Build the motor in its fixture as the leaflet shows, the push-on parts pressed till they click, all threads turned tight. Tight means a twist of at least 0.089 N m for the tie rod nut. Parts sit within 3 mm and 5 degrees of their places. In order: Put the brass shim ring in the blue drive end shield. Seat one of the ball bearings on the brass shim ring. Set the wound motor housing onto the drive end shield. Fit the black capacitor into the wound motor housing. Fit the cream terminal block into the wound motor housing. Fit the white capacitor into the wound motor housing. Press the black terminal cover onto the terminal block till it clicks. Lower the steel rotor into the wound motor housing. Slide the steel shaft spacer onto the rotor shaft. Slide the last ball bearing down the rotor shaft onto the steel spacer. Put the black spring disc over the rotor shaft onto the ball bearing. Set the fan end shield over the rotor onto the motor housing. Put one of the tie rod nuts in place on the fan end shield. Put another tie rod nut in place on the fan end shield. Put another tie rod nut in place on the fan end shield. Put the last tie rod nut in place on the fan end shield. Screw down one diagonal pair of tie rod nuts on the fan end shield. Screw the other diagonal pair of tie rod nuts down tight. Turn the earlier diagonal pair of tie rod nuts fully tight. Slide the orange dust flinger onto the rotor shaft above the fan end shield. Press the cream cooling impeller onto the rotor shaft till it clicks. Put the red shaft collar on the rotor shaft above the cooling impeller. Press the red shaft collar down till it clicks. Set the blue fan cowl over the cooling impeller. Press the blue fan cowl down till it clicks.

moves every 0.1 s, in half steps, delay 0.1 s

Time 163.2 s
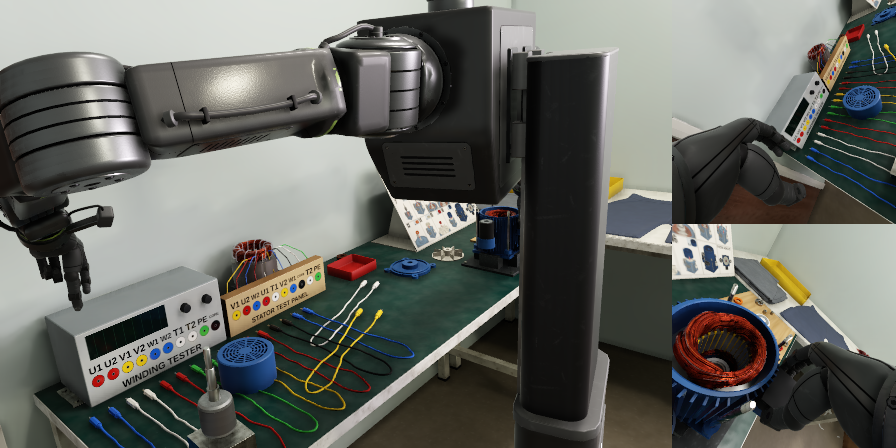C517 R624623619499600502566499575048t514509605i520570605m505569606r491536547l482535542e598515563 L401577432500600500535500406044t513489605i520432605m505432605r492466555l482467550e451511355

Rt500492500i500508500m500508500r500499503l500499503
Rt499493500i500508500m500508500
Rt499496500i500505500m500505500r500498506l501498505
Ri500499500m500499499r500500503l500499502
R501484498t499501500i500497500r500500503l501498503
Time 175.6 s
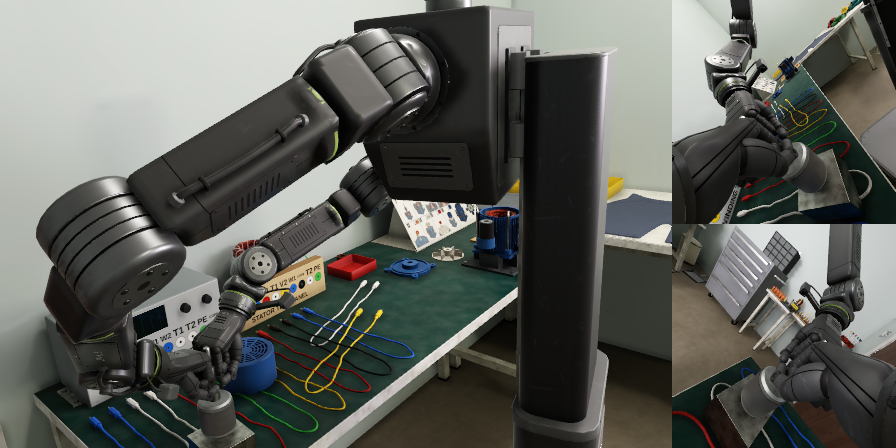C517 R445625443490597479455476414000t529555586i517535552m505533553r492531549l481532545e512566518 L440625433510597521456524414000t529446586i517465552m505467552r491468550l482469546e452536361

Rm499501502
Lm500498502
Ri501501503 Lm500498503
Li501499503
Li501498503
R498498490m499501503 L508498511
Ri501502503 Lm499498504
hold
Ri501502504m500502503
Li501498503
Rm500503503 Lm499497504
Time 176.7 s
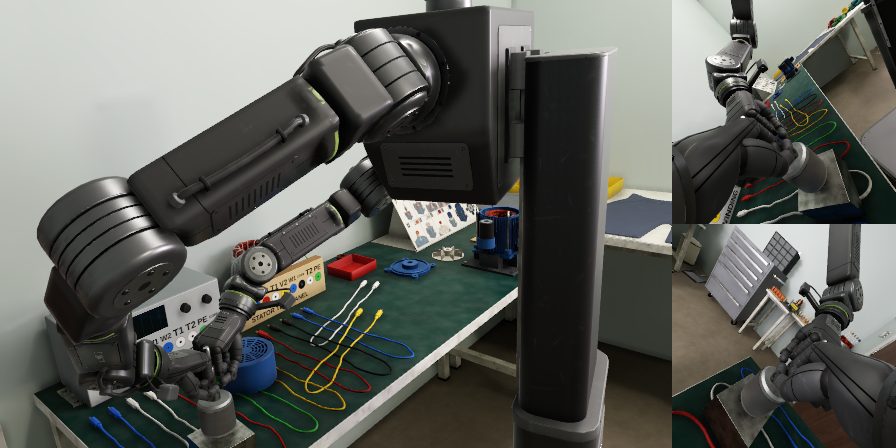C517 R445625443489597478455476414000t529555586i517534552m505533553r492531549l481532545e513566518 L440625433511597521456524414000t529446586i517465553m505467553r491468550l482469546e452536361

Ri501503504 Li501498504
Lm499497505
Ri501503504m499502504
Ri501503505
hold
R499496488 L510496512m500497505
R499488488 L510488512
R499476488 L512476512
R499454488 L511456514i500498503
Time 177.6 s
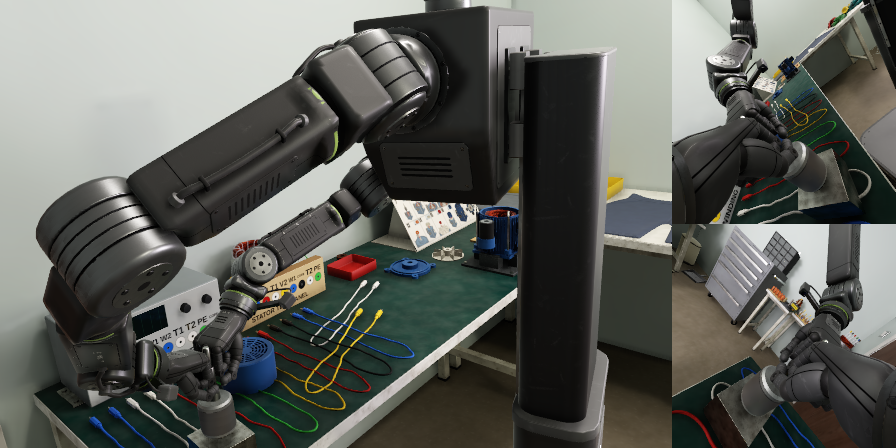C517 R445624443489597479455476414000t529555586i517535553m505534554r492531549l481532545e513566519 L439624433510597521456524413000t529446586i518465553m505466554r491468550l482469546e452536361

R499436488 L512436512
R499422488 L512422512
R499416488 L512418512
R499420488 L512422512
R498430490 L511432514e500464487
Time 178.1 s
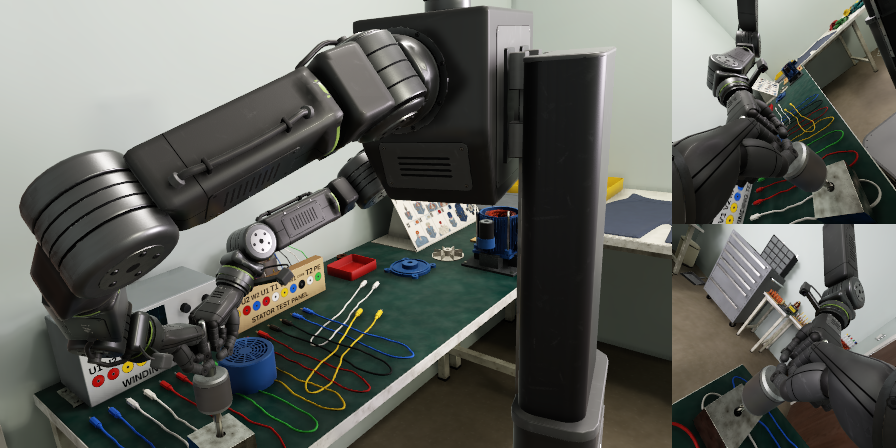C517 R445612443489597479455476414000t529555586i517535553m504534554r492531549l481532545e512563523 L439612433510597521456523413000t529446586i517465553m505466554r491468550l482469546e453530356

R499452488 L512454512m499497505
hold
L512486512
hold
hold
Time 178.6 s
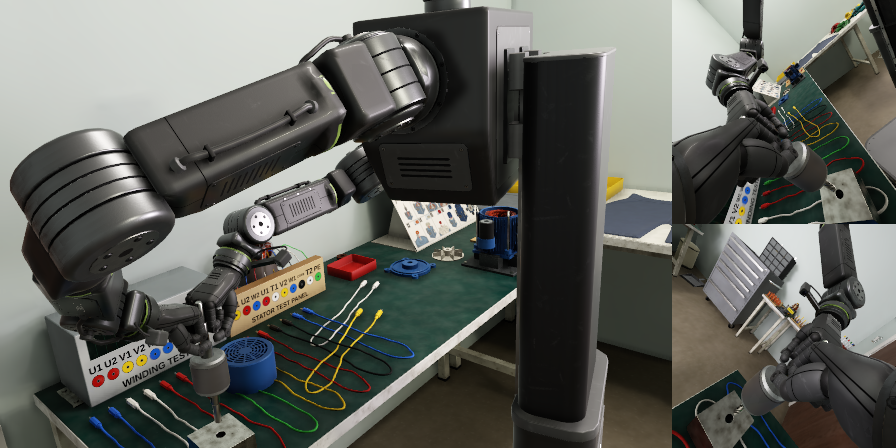C517 R445605443489597479455476414000t529555586i517535553m504534554r492531549l481532545e511560526 L439605433510597521456524413000t529446586i517465553m504466554r491468550l482469546e454525354

Li501498504
Ri500503505 B500499500
B499494499
Li502498503 B497488497
Ri501503505 B496481496
B495475494
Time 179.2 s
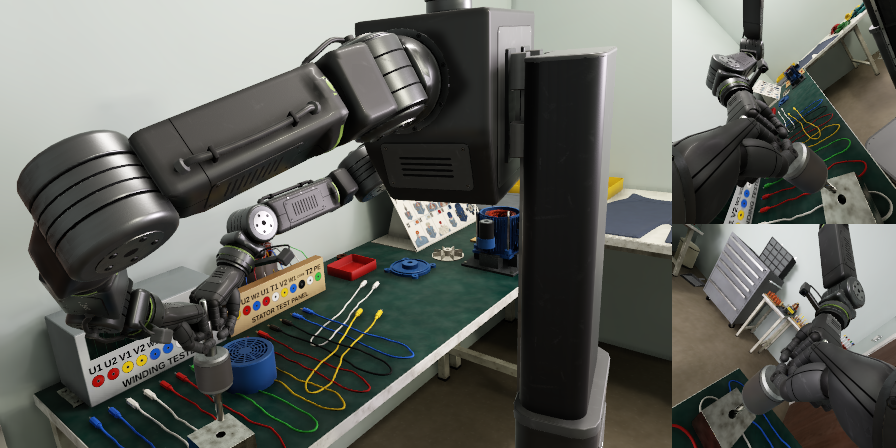C517 R446606445489597479455476414000t529555586i517535553m504534554r492531549l481532545e513560528 L441605435511597522456524414000t529446586i517465553m505466554r491468550l482469546e455525356

R502490492 B494468493
Rm500502503 B492463492
Lm499497504 B491458491
Rm501502503 B490453489
Li501497504 B489448488
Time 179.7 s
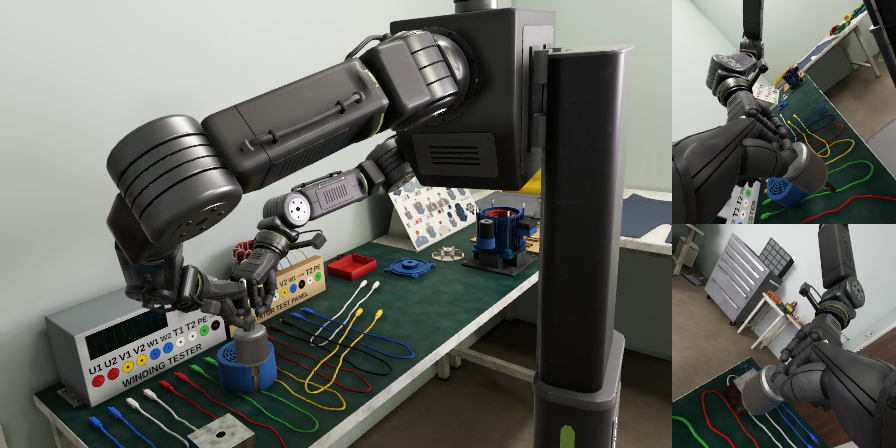C517 R460605464489597479452476416000t529555586i517535553m504534554r492531549l481532545e527560543 L454605455511597521453524415000t529446586i518465553m505466554r491468550l482469546e465525372

B488443488
B488440487
Ri501503505 B487437486
B486434485
Rm499502503 B485431485
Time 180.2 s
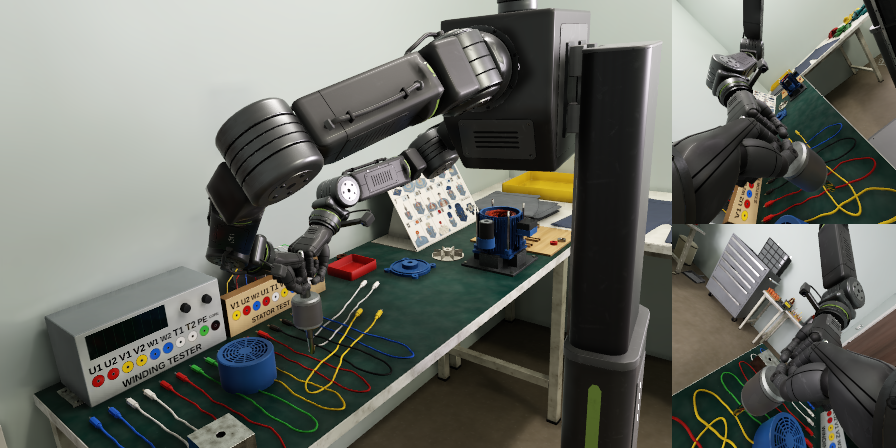C517 R483605494487597479448476418000t529555586i517535553m505534554r492531549l481532545e553560568 L477605484512597520449524418000t529446586i518465553m505466554r491468550l482469546e482525401

Ri501503504 B485430484
B485429484
Lm498497504 B485429484
B484429484
B485430484
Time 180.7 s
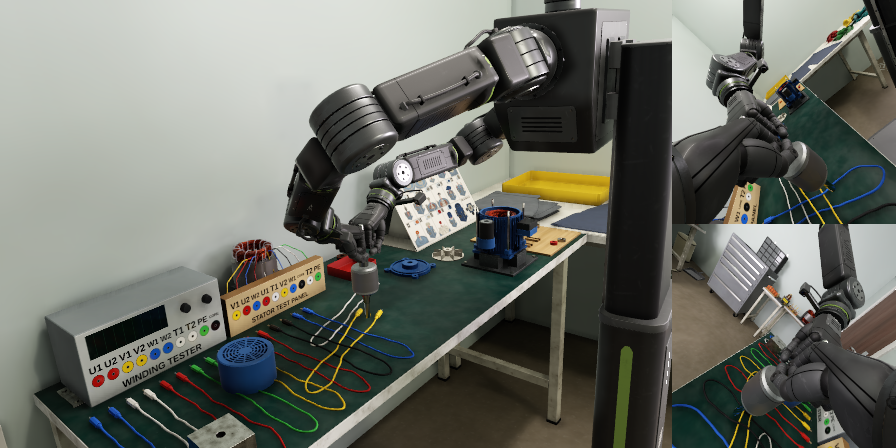C517 R509605524486597480444476421000t529555586i517535553m505534554r492531549l481532545e586560597 L503605515513597520444524420000t529446586i518465553m505466554r491468550l482469546e506525434

L513494509 B485431485
B486433485
Rm499501504 B486436486
B487439486
B488442487
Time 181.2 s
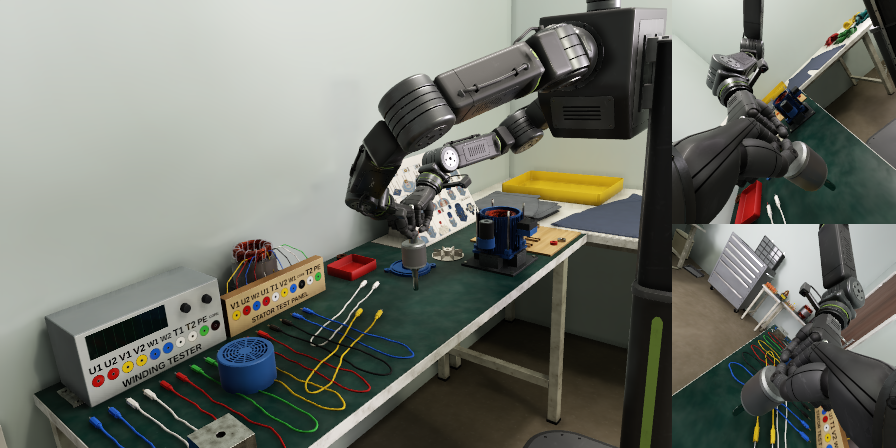C517 R542605558485597481439476425000t529555586i517535553m505534554r492531549l481532545e620560623 L535605549514597519439524424000t529446586i517465553m504466554r491468550l482469546e531525465

Rm498502503 Lm500498505 B489446488
B490451489
B491456490
Li500498504 B492461492
Ri502503505m499503502 B493466493
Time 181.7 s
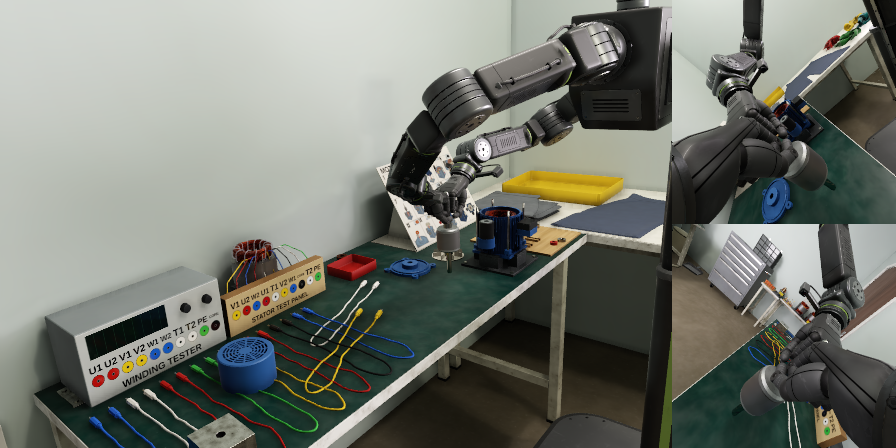C517 R563605578484597482436476427000t529555586i517535553m504533554r492531549l481532545e647560642 L556605569515597518436524427000t529446586i518465553m504467554r491468550l482469546e551525488

B494472494
Lm500497504 B495479495
Rm500502503 B497486496
B498492498
hold
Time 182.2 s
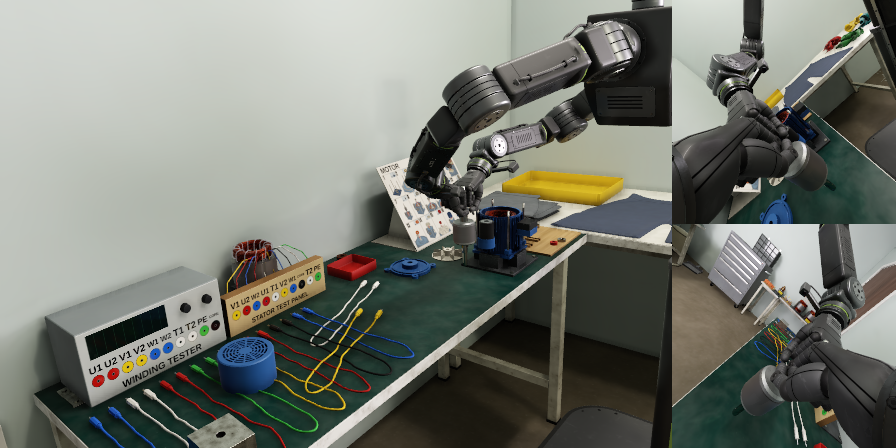C517 R576605589484597482434476429000t529555586i518535553m504534553r492531549l481532545e660560651 L568605580516597518435524428000t529446586i517465554m504467554r491468550l482469546e561525499

Ri501503504 Lm500496504
L514494507496502503500
hold
hold
Rm500501504
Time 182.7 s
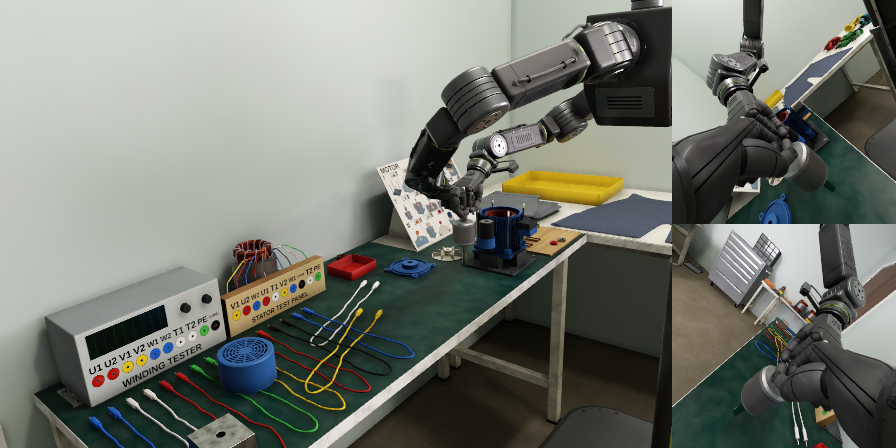C517 R576606588484597482434476429000t529555586i518535553m504534553r492531549l481532545e661560651 L568605580516597517435524428000t529446586i517465554m505466553r491468550l482469546e562525500

Li501498503
L513494509
Ri500503505 Lm499498505
hold
hold
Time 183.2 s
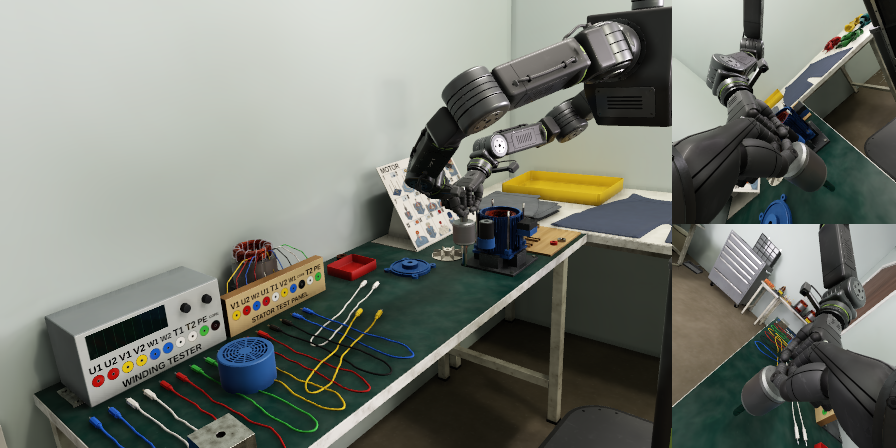C517 R576605588484597482434476429000t529555586i518535553m505533554r492531549l481532545e661560651 L568605580516597517435523428000t529446586i517465554m505466553r491468550l482469546e562525500

R496468489 L515470510m499497505
R496446489m499503503 L517448511
R500422496 L519426516
R507414504i500503504 L526416524i501498503
R518416518 L537418538
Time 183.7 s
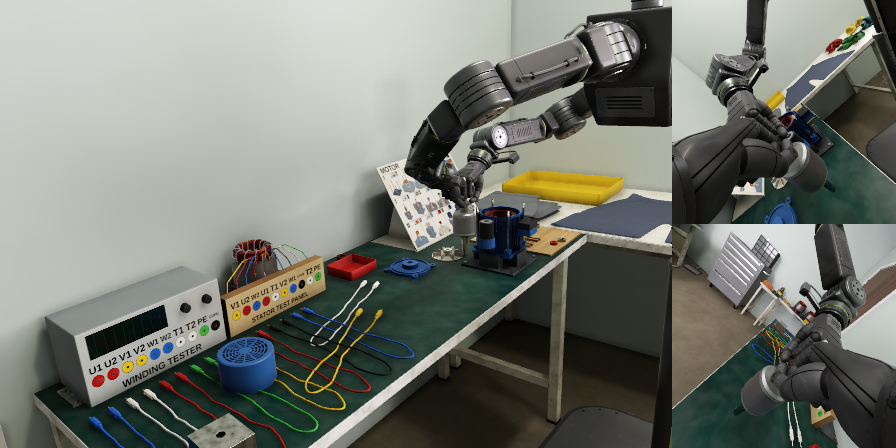C517 R576598589484597482434476429000t529555586i517535553m504534553r492531549l481532545e661558653 L569597580516597518435524428000t529446586i517465554m505466554r491468550l482469546e562523498

R527426531m500502504 L546428551
R537442543 L556444563i501498503
R543454552 L562458573
R548464557i501503504 L567466577e473496560
R550470558 L569472578e471494568
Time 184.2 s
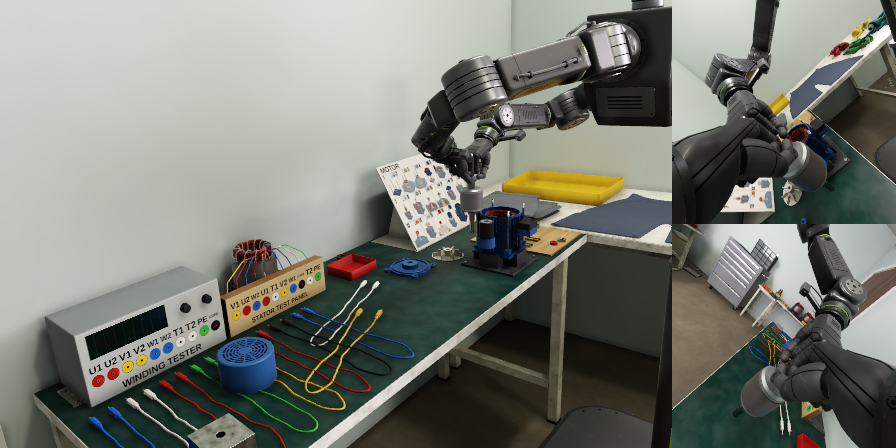C517 R584586599484597482434476429000t529555586i517535553m504533553r492531549l481532545e667554662 L576586591516597517435523428000t529446586i517465553m505466554r491468550l482469546e561520499

R550472558 L570474576
R550474558 L570476576
R550474558m500503505 L569476578
R549474559i502502505 L569476578
R549472559 L569476578e480484599
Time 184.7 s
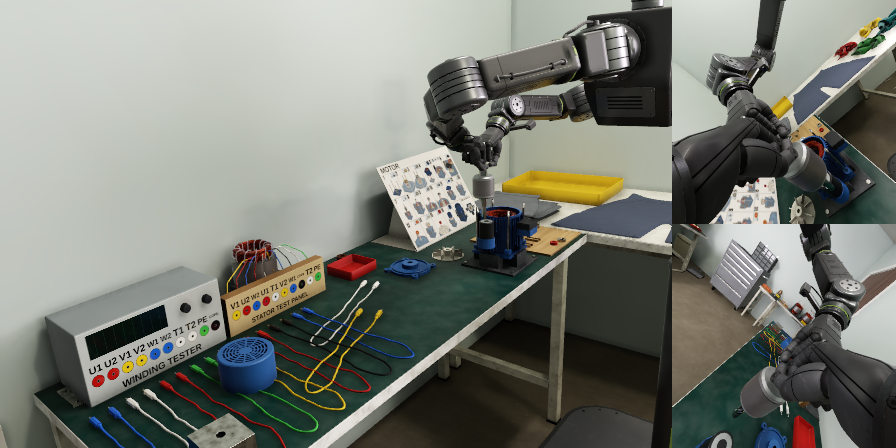C517 R595582614483597482434475429000t529555586i517536553m504533553r492531549l481532545e681550672 L587582605516597517435523428000t529446586i517465553m505466554r491468550l482469546e556520512

R549474559 L569476578
R549474559 L570476576
R550478558i501503504 L570480576i501497504m499496505
R548492557m499504505e549472517 L569494574
R542510551 L562512568
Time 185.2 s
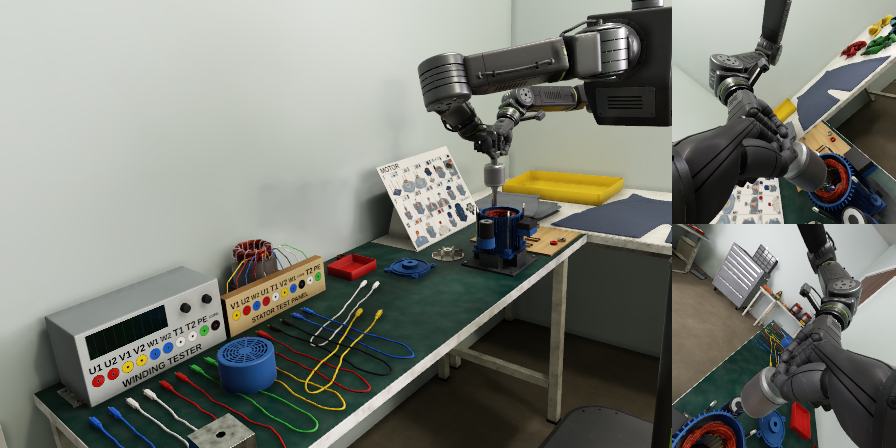C517 R605579627483597482434475429000t529555586i518535554m505533553r492531549l481532545e696545677 L598578619516597517435524428000t529446586i517465553m505466554r491468550l482469546e553518529

R529536536 L550540553e508504593
R517560520m499504506 L535562537e511524572
R505574503 L523576520e512536553
R497578492 L517580511m499497505e514544540
R494572486 L513574506e514544531
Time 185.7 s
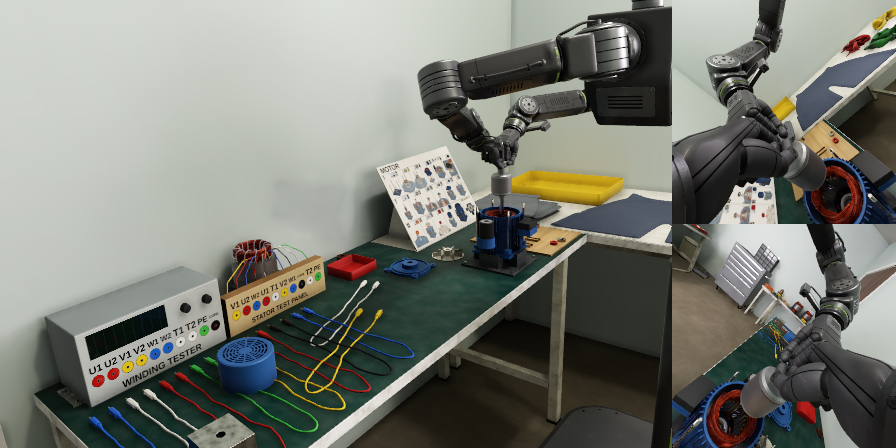C517 R613590637484597481434475429000t529555586i517535554m505534553r492531549l481532545e706545678 L605590629516597517435524428000t529446586i517464553m504466554r491468550l482469546e554522542

R494560486 L513562506e513536529
R493536488m499503506 L513540506
R493514488
Ri501502503
Li501498503
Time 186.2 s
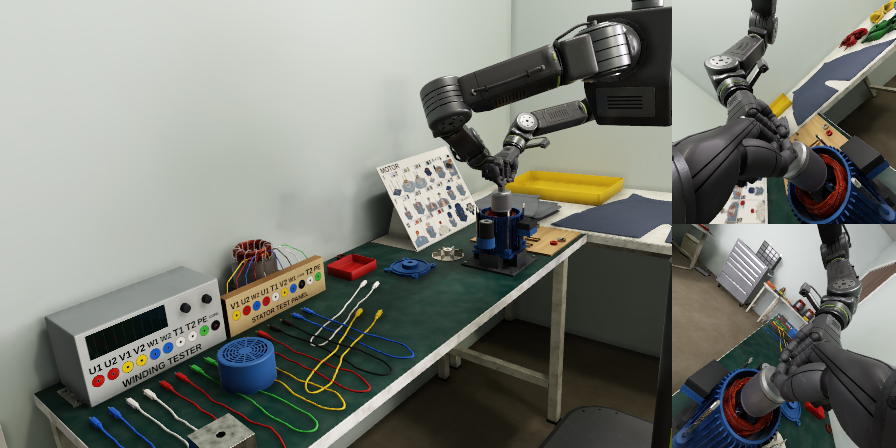C517 R613600637484597482434476429000t529555586i517535554m505534554r492531549l481532545e705550675 L605600628516597517435524428000t529446586i517464553m504466554r491468550l482469546e556530544

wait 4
Li501499503
hold
Rm499504505
hold
hold
R489496486504500500500 L508498506497502505500m500497506
R487500485505500503500 L507502504499502506500
R488514483 L507516504
R490524484 L509528504
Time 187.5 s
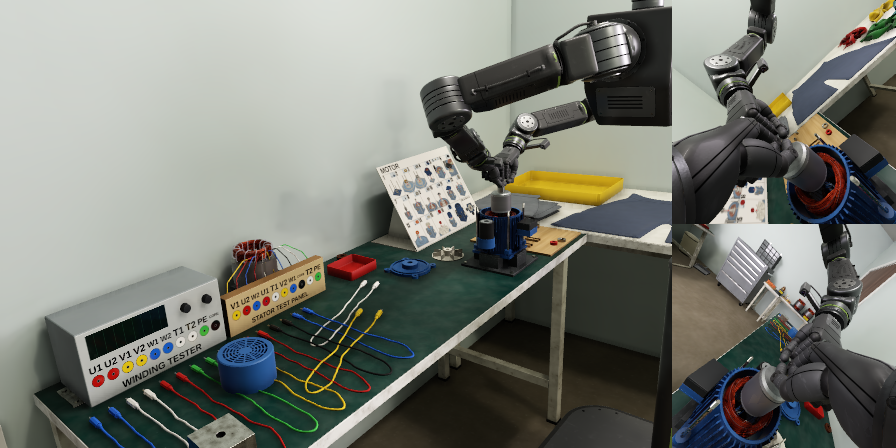C517 R612601637483597482434476429000t529555586i517535554m504534554r492531549l481532545e705551675 L605601628515597518434523428000t529446586i517465554m505467554r491468550l482469546e556530544

R492530485 L510532507
R491528487 L510530507m499496505
R493524488 L510526507
R493518488 L512522508i501498502
R493516488 L512518508
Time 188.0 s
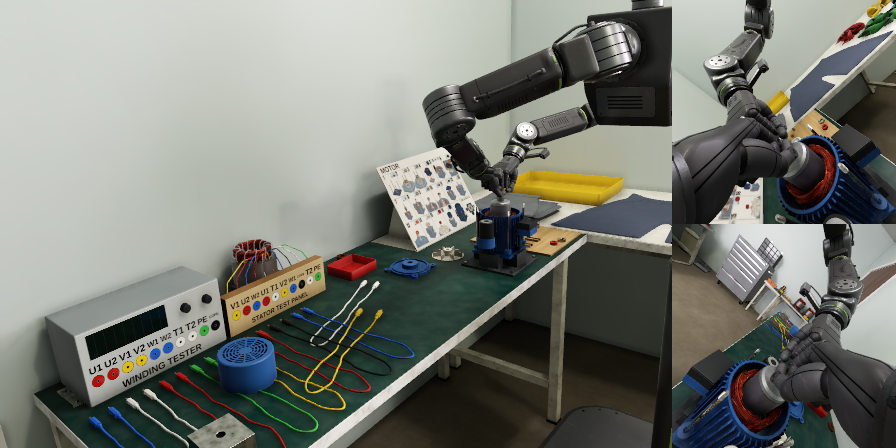C517 R612608636482597483434475429000t529555586i517535554m504534554r492531549l481532545e705554673 L604608628515597518434523428000t529446586i518465554m505466554r491468550l482469546e558536544

R493518488 L512520508498500504500
R493526488 L510530507
R491538487i500502502 L510540507
R491542487 L510544507
R493540488 L510542507m499496505e515524523
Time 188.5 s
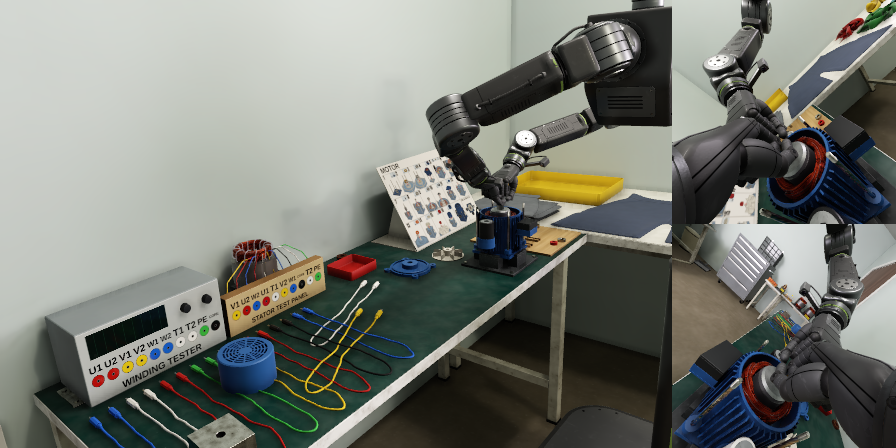C517 R612615636482597483434475429000t529555586i517535553m504534554r492531549l481532545e704557671 L604614628514597518435523428000t529446586i518464553m505466554r491468550l482469546e560541544

R494532486i501501503m500503505 L510534507
R494522486 L512524508i500499502
R494510486 L510512507
Rm500503505
L510502507
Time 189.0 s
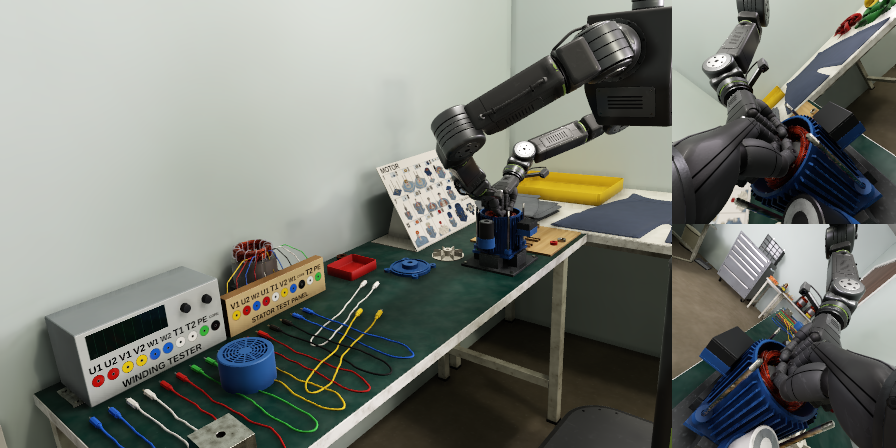C517 R612622636482597483434475429000t529556585i517535553m504534554r492531549l481532545e703560668 L604622628514597518435523428000t529445586i517464553m504466553r491468550l482469546e562546544

Rt500499501
hold
Rt500498502 Lt499501500
Ri501501502 Li501500502
Lt499501501m500497506
Rt500497502
Rm500503504
